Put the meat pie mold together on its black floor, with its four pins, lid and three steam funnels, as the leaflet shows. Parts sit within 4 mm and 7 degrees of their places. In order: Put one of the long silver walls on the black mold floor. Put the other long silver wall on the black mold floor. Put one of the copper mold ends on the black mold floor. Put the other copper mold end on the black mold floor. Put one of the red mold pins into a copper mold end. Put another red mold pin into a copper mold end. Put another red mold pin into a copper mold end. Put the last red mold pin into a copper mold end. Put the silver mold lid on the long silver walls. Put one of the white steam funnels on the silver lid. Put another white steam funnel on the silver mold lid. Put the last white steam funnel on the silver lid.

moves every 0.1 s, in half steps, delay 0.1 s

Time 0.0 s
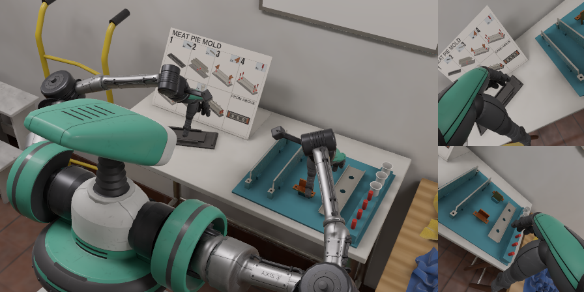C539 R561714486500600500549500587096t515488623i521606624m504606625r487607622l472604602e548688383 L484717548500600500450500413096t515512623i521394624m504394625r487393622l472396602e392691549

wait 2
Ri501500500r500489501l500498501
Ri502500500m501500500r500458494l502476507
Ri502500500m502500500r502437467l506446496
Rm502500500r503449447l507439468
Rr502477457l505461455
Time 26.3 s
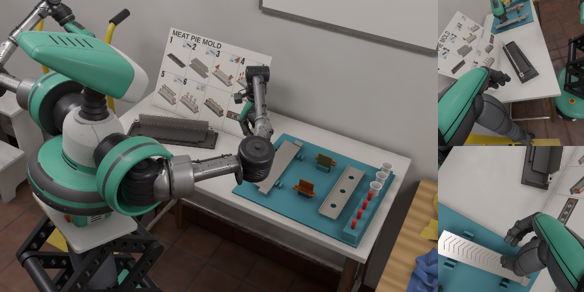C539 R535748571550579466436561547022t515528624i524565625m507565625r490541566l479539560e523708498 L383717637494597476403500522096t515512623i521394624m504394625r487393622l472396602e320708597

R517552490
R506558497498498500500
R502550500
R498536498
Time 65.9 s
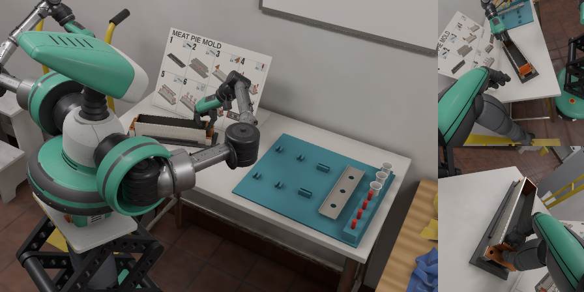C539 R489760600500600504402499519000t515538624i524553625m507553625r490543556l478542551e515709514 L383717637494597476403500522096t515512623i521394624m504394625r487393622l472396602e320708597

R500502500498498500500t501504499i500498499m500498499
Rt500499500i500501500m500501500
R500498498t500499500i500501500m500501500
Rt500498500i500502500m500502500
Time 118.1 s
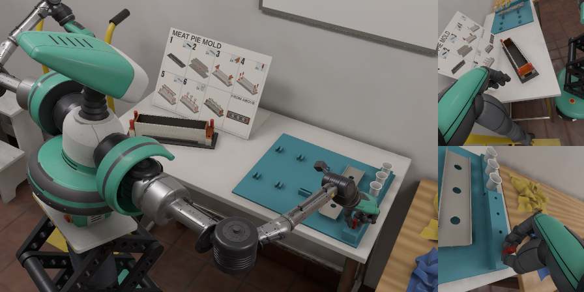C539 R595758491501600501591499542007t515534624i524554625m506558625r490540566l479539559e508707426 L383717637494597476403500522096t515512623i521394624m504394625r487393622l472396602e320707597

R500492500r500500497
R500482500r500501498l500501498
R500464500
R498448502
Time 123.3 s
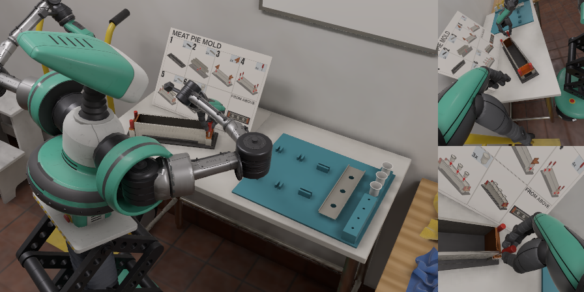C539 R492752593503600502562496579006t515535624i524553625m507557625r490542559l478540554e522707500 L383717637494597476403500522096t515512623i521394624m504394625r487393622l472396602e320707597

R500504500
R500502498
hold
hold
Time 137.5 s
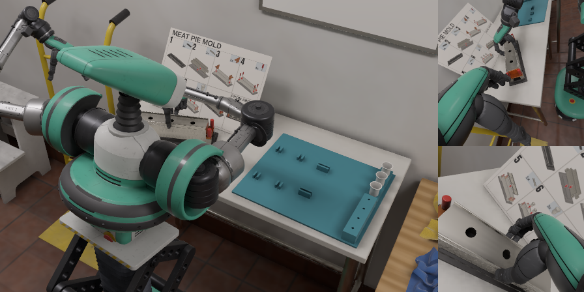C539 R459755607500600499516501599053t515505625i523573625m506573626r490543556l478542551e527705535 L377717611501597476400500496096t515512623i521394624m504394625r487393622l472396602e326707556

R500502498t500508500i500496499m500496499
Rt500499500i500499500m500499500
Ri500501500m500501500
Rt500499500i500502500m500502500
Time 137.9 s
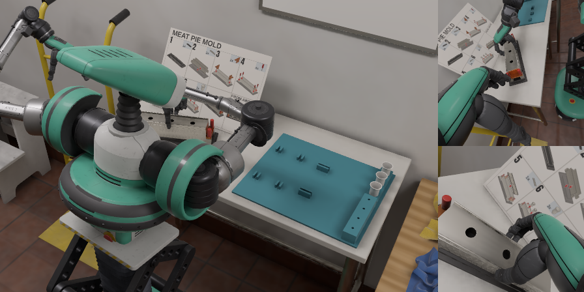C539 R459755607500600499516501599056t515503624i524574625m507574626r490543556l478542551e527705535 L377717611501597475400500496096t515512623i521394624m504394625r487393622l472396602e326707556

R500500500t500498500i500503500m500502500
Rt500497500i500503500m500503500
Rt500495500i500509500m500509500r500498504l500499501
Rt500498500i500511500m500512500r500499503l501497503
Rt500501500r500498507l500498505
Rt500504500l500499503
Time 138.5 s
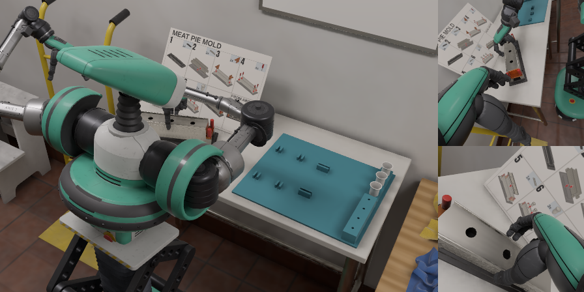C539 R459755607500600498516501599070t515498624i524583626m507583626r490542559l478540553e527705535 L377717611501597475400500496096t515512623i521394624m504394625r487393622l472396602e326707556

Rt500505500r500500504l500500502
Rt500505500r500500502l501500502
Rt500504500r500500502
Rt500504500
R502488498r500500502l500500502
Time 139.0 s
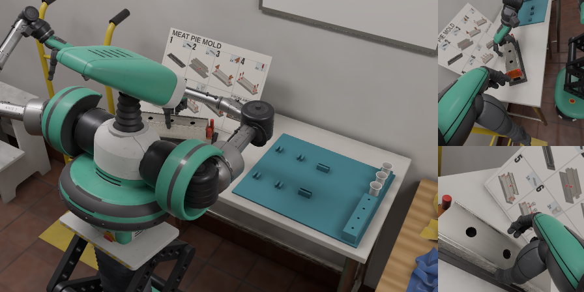C539 R459755607500600498516501599069t515504624i524587625m507588626r490541564l479539557e527705535 L377717611501597476400500496096t515512623i521394624m504394625r487393622l472396602e326707556

R506468497t500504500
R525460492500504500500t500499500i500495500m500495500
R557470483500512500500l500500501e542482470
R584484475500516500500t500498500i500495500m500495500e556490457
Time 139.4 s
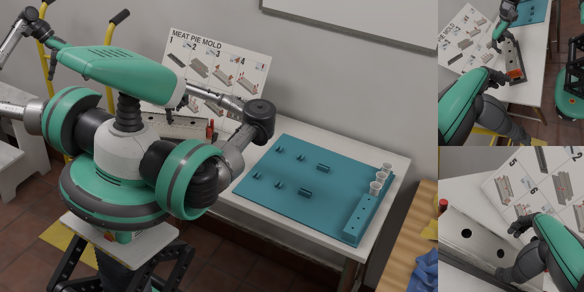C539 R462750606500600499517501598065t515507624i524586625m507587626r490541566l479539559e529703534 L377717611501597475400500496096t515512623i521394624m504394625r487393622l472396602e326707556

R598492469500518500500t500501500i500499500e564498446
R601498467500520500500t500506500i500498500m500498499r500500499l500500499e561500440
R604500469500520500500t500502500i500498500m500497500l501500500e555500439
R604500469498520500500t500505500i500497500m500497500e553502435
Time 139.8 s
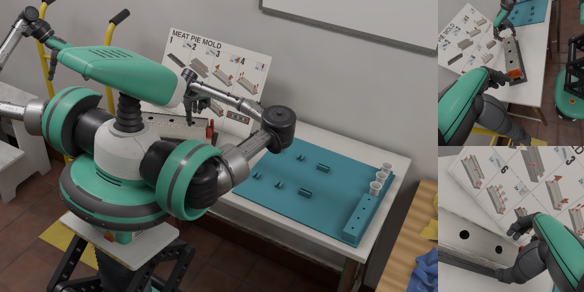C539 R482748600500600499531501595061t515506624i524582625m507582626r490541566l479539560e541702523 L377717611501597475400500496096t515512623i521394624m504394625r487393622l472396602e327708556

R603500467498520500500t500505500l500500501e545500436
R601498467500520498500
R602498469500520498500t500501500
R604500469498520500500t500505500i500497500m500497499l500500499
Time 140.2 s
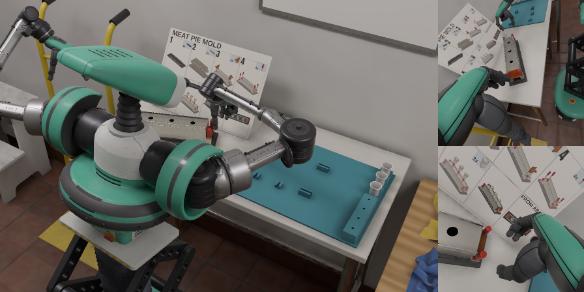C539 R504748593500600499545501589052t515512624i524579625m507579626r490541566l479539560e552702508 L377717611501597475400500496096t515512623i521394624m504394625r487393622l472396602e327707556

R604500469498518500500t500502500i500499500m500500499r500500501l501500500
R603500467500518498500t500504500i500498500m500499500r500499500l500500499e522498434
R601500467500520498500t499500500i500501500m500502501l501500500e518496436
R601498467500520500500t500499500e513500441
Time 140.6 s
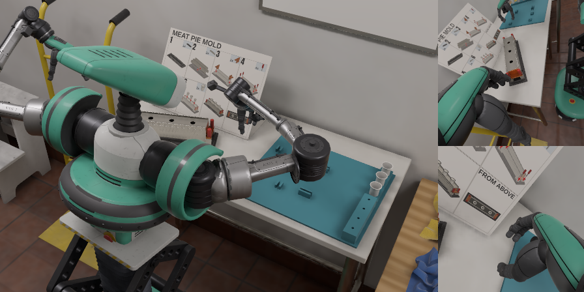C539 R527748586500600499557501582048t515515624i524577625m506578625r490540566l479539560e558703493 L377717611501597475400500496096t515512623i521394624m504394625r487393622l472396602e327708556

R604498469500520500500t500499500m500501500e511502441
R603498467500520500500i500501500e507504447
R603500467500520498500e504502455
R602500469500520498500
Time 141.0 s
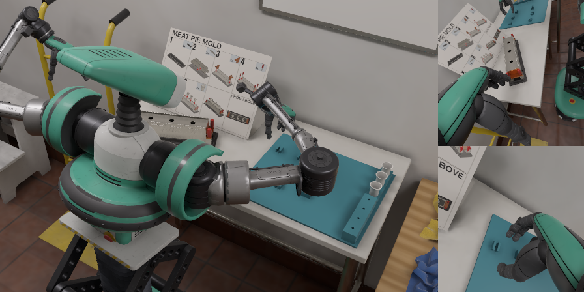C539 R549748579499600499569501573049t515515624i524578625m507579625r490540566l479539559e560704480 L377717611501597475400500496096t515512623i521394624m504394625r487393622l472396602e327708556

R602498469500520500500
R601500467500520500500
R601500467500520498500
R601500467500520498500
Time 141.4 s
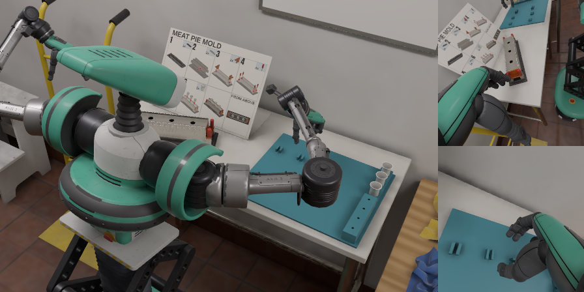C539 R572748572499600499579501562049t515515624i524579625m507579625r490540566l479539559e561704472 L377717611501597475400500496096t515512623i521394624m504394625r487393622l472396602e326707556

R601498467500520500500e499496486
R601498467500520500500e499494490
R602498469500520498500e500496498
R601502467500520498500
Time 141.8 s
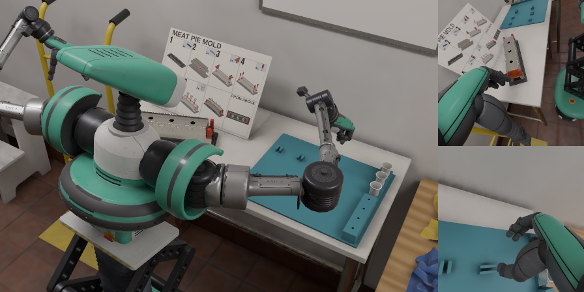C539 R594747565499600499587501549049t515515624i524579625m507579625r490540566l479539559e560704469 L377717611501597476400500496096t515512623i521394624m504394625r487393622l472396602e326707556

R602498469500520498500
R602500469500520498500
R602500469500520498500
R592506470502518498500
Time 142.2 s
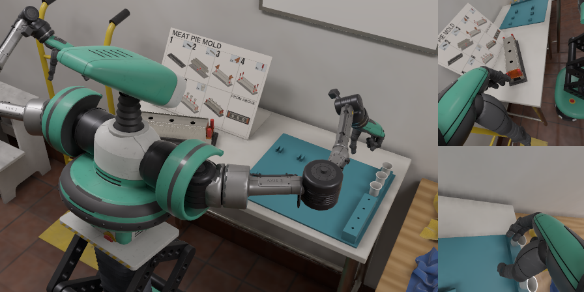C539 R617748558499600499594501535049t515515624i524579625m507579625r490540566l479539559e561705471 L377717611501597476400500496096t515512623i521394624m504394625r487393622l472396602e326707556

R574514477502514498500
R549526486500510498500
R524534494
R508528499e500502502
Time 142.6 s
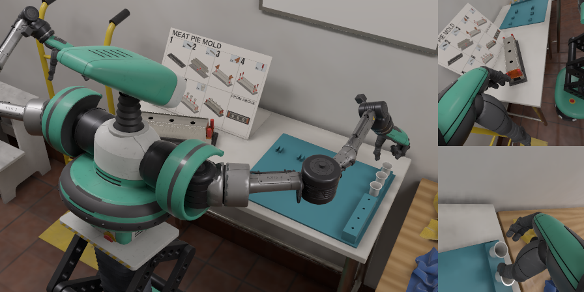C539 R633751553499600499597501525049t515515624i524579625m507579625r490540566l479539559e561706477 L377717611501597476400500496096t515512623i521394624m504394625r487393622l472396602e326707556

hold
hold
hold
hold
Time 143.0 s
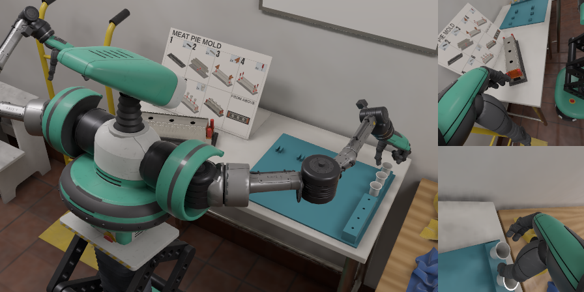C539 R634754553500600499597500525049t515515624i524579625m507579625r490540566l479539559e561706478 L377717611501597476400500496096t515512623i521394624m504394625r487393622l472396602e327708556

R504520504
R507538507502500500500
R505542506
R502534502
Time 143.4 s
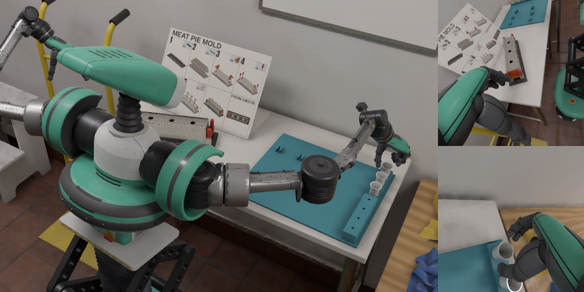C539 R635758554500600499597500525049t515515624i524579625m507579625r490540566l479539559e560708479 L377717611501597476400500496096t515512623i521394624m504394625r487393622l472396602e327708556

R500520500
hold
R500500500
Rt500503500i500497500m500497500
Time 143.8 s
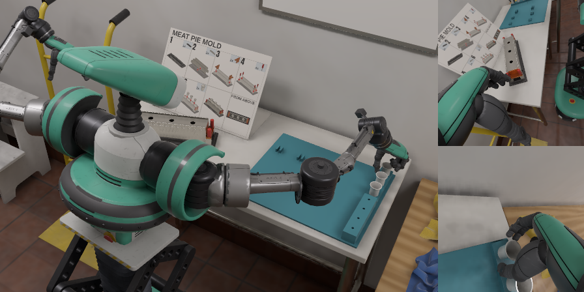C539 R635763554500600500597500524049t515515624i524579625m507579625r490540566l479539559e560710479 L377717611501597476400500496096t515512623i521394624m504394625r487393622l472396602e327708556

Rt500505500i500495500m500495500
Rt500505500i500495500m500495500
Rt500505500i500495500m500495500
Rt500504500i500495500m500495500
Rt500504500i500495500m500495500
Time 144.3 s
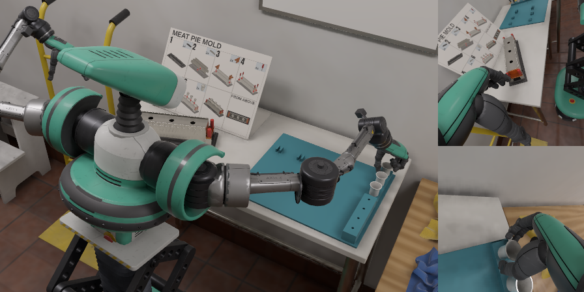C539 R635763554500600500597500525040t515519625i524574625m506574625r490540566l479539559e560710479 L377717611501597476400500496096t515512623i521394624m504394625r487393622l472396602e327708556

Rt500504500i500495500m500495500
Rt500505500i500495500m500495500
Rt500505500i500495500m500495500
Rt500505500i500495500m500495500
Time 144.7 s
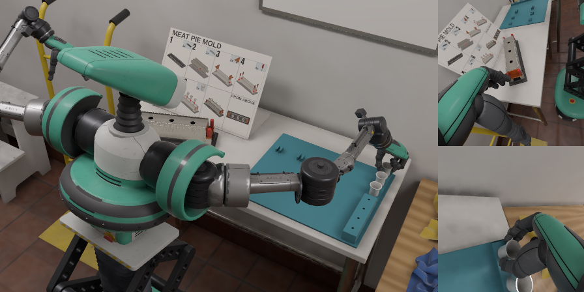C539 R635763554500600500597500525028t515524625i524567626m506567625r490540566l479539559e560710479 L377717611501597476400500496096t515512623i521394624m504394625r487393622l472396602e327708556

Rt500500499i500494500m500495500
Ri500494500m500500499
Rt500503499i500499499m500498499
Rt501510499i500499499m500498499r500501499l500500499
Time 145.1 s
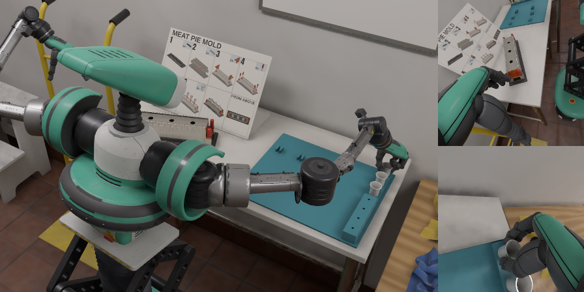C539 R635763554500600500597500525022t515525624i524561626m507563626r490540566l479539559e560710479 L377717611501597476400500496096t515512623i521394624m504394625r487393622l472396602e327708556

Rt501509499m500497499r500500497l500500498
R500492500t500506499l500500497
R500484500i499498499m500496499r500500497
R500468500l500500498
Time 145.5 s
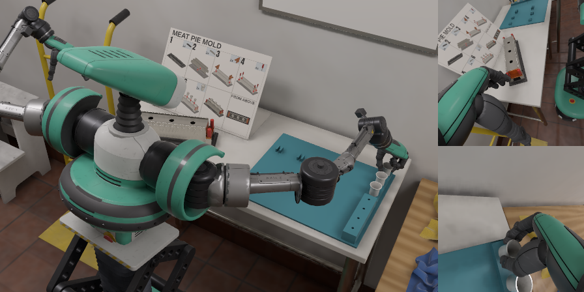C539 R635763554500600500597500525020t516528624i524561625m507564625r490540564l479539558e560710479 L377717611501597476400500496096t515512623i521394624m504394625r487393622l472396602e327708556

R496450500r500501498l500501498
R488432503500498500500
R478426506500496500500
R463434509500492500500t500506499r499501498l500501499
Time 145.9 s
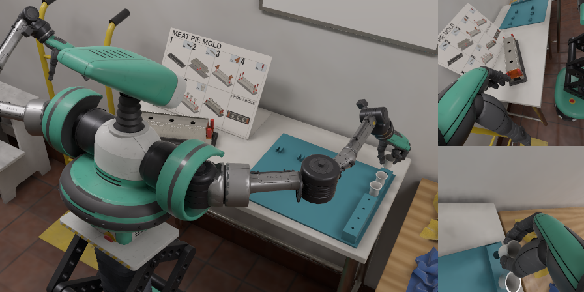C539 R635755554500600500597500525020t515527624i523561625m507564626r491540561l479540555e561707478 L377717611501597475400500496096t515512623i521394624m504394625r487393622l472396602e327708556

R449448513500490500500m499496498e500478476
R433464520500486500500t500507499i500498500m499495498l500500499
R418478523500484502500t500508498r500501499l500500499
R408492526500482502500r500501498
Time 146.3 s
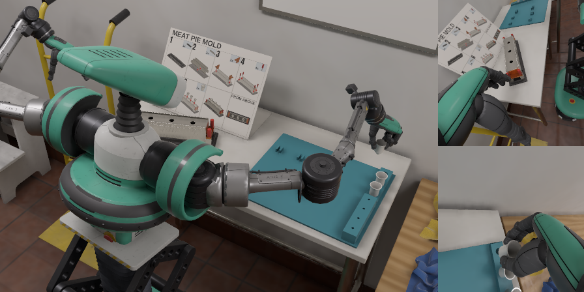C539 R626742557501600500595499531020t515527624i523561625m506563625r490541559l478541554e561702474 L377717611501597475400500496096t515512623i521394624m504394625r487393622l472396602e327708556

R402498529500480500500l500500499
R398500531498480500500
R398500529498480502500e499496494
R398500531500480502500e500496498
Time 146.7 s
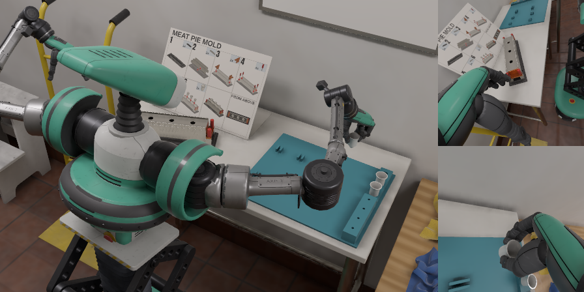C539 R603740563501600500589499545019t515528624i524561625m506564625r490542558l478541553e560703469 L377717611501597475400500496096t515512623i521394624m504394625r487393622l472396602e327708556

R398500529500480502500e500498504
R396502529500478502500e501498508
R398500531500478502500e500494518
R398500531500480502500
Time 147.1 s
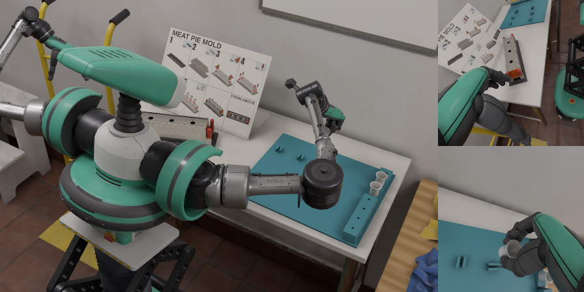C539 R580740570501600501581499558019t515528624i524561625m506564625r490542558l478541553e560702469 L377717611501597475400500496096t515512623i521394624m504394625r487393622l472396602e327708556

R398500529500480502500
R398502529498480502500
R400498531500480500500
R398498529500480500500e498494540
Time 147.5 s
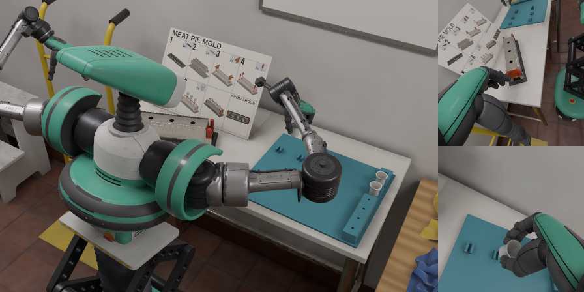C539 R558740576500600500571500570019t515528624i524561625m506564625r490542558l478541553e560702475 L377717611501597475400500496096t515512623i521394624m504394625r487393622l472396602e326707556

R398500529500480502500e494488547
R398498529500480502500
R398498529500480500500
R398500529500480500500t499507499m500494498l501501499
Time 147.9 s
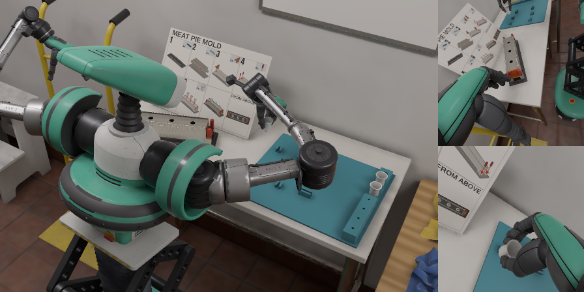C539 R539740582500600500562500579019t515528624i524561625m506564625r490542558l478541553e559700486 L377717611501597476400500496096t515512623i521394624m504394625r487393622l472396602e326707556

R398500529500480500500
R398500529500478500500e478492564
R398500529500480502500e474490565
R398498529500480502500e470494565
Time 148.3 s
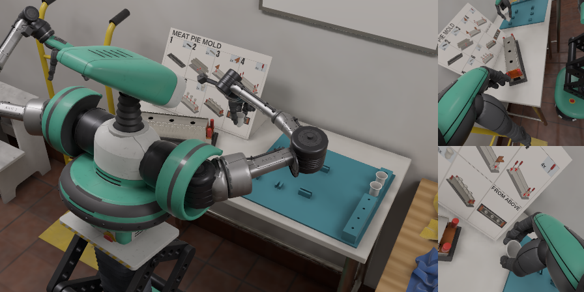C539 R513740589500600500547500588020t515527625i524561625m506563625r490542557l479542552e555699500 L377717611501597476400500496096t515512623i521394624m504394625r487393622l472396602e327707556

R398498529500480500500e464492565
R398500529502480500500
R398500529502480502500
R398500529500480502500
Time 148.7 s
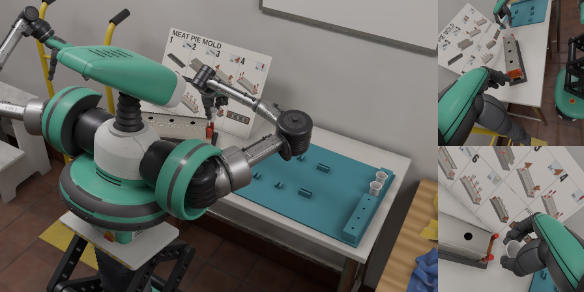C539 R491740595500600500533500594020t515527625i524561625m506563625r490542557l479542552e547698515 L377717611501597476400500496096t515512623i521394624m504394625r487393622l472396602e326707556

R398498529500480500500e447494559
R398500527502480500500e443492555
R398500527502480502500e438496552
R398498527500480502500
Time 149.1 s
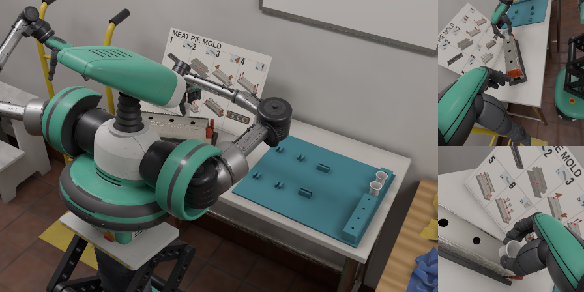C539 R469741601500600500518500598020t515527625i524561625m506563625r490542557l479542552e535697528 L377717611501597476400500496096t515512623i521394624m504394625r487393622l472396602e327708556

R400500527500480500500
R408504526502482500500e433482536
R422508523502484502500e444476525
R457506512
